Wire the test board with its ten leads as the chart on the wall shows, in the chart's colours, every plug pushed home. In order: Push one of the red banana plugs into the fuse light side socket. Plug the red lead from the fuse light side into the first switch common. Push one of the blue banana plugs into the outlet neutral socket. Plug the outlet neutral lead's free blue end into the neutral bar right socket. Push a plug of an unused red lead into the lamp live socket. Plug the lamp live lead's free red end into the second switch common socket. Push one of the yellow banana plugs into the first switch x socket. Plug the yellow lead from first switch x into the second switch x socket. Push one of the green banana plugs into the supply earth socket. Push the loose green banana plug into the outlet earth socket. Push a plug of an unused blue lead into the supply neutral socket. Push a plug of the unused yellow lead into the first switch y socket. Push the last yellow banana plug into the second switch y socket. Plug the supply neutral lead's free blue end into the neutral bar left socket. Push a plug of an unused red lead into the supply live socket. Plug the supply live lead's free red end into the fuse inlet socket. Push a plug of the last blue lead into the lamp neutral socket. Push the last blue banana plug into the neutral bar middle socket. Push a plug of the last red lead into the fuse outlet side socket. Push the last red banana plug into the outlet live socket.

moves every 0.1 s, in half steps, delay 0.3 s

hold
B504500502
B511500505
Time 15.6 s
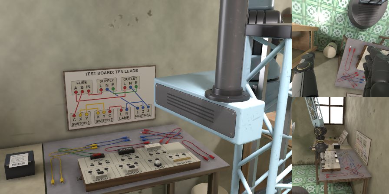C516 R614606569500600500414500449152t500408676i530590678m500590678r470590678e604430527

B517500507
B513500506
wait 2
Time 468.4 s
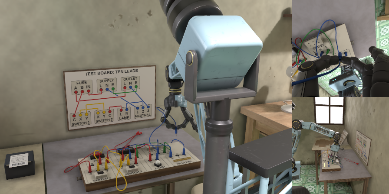C516 R541633577503599489599496489004t500484658i530594676m500512661r470604673e550538473

R501540475500508500500r500495502
R499546493
R500544497
R500538500r500497501
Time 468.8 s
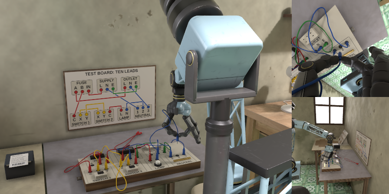C516 R541638562498600493595500467004t500484658i530594676m500512661r470602673e560534459

R500530500
hold
R500504500
R500500500
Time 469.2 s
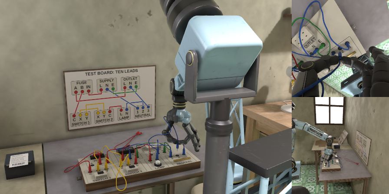C516 R541646561498600492594499467004t500484658i530594676m500512661r470597675e558534461

hold
hold
R500504500504500499500
R499510499506500497500
R499514499506500497500
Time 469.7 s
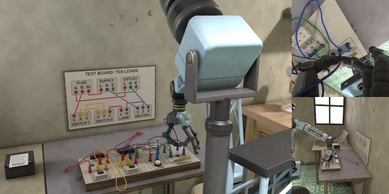C516 R541648561498600492594499467004t500484658i530594676m500512661r470595676e558535462

R500514500
R500512500503500497500
R500510500
R499510499
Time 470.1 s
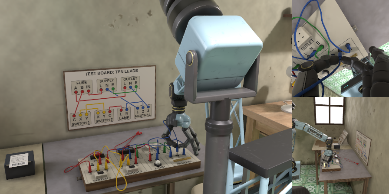C516 R541651561500600496594499467004t500484658i530594676m500512661r470595676e558534461

R500510500
hold
hold
hold
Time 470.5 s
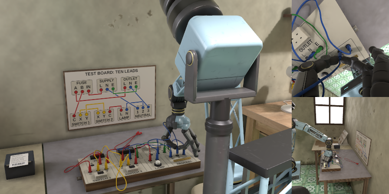C516 R541652561501600496594498467004t500484658i530594676m500512661r470595676e558534461

R500506500
R500510500
R500514500
R500514500
R501514499
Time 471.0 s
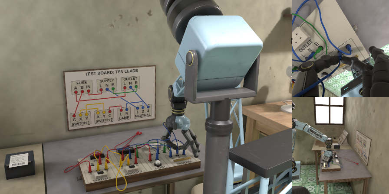C516 R541653561501600496594498467004t500484658i530594676m500512661r470595676e558534461

R500518500
R500520500
R500520500
hold
